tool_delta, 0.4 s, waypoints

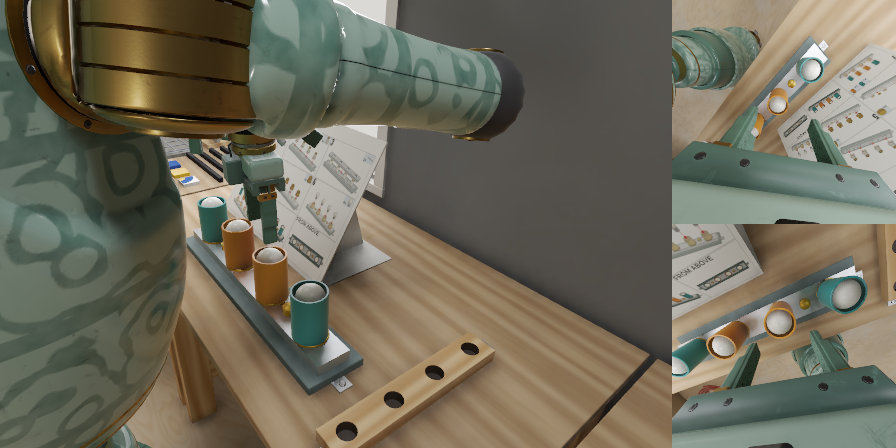R -108 317 583, 2 100 1, 45 0 -90, 70. L -208 226 714, 0 100 1, 40 -1 92, 71. Base. Camera 1298, 1 48 88, 100 -2 0

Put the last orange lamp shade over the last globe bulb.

R485505469500498500500 L501501500500500500500 B500500500
